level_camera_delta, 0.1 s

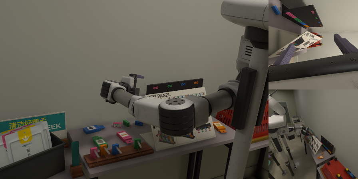R 41 429 1167, 52 29 80, 8 -95 29, 110. Base. Camera 702, 1 34 94, 100 -4 0

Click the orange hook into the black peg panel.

R499506500495505509460
